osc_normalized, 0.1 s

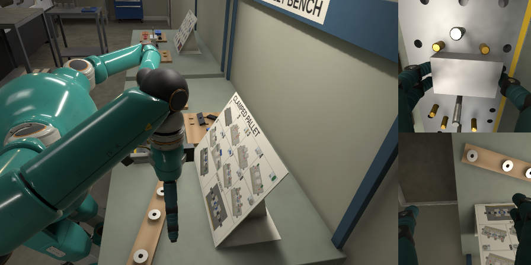R 362 -409 260, 0 0 -100, 0 100 0, 126, tips 0 -75 146, 12 74 147, -12 74 147. L 336 138 62, 5 2 -100, -100 1 -5, 84, tips 0 52 146, 12 -49 146, -12 -49 147. Base. Camera 346 -761 663, 16 81 -56, 98 -17 3

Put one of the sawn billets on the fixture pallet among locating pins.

[0.000, 0.000, 0.000, 0.000, 0.000, 0.000, -1.00, 0.000, 0.000, 0.000, 0.000, 0.000, 0.000, 0.000, 0.000, 0.000, 0.005, -0.007, -0.011, 0.000, 0.000, 0.000, -0.10, 0.000, 0.000, 0.000, 0.000, 0.000, 0.000, 0.000, 0.000, 0.000, 0.000, 0.000, 0.000]
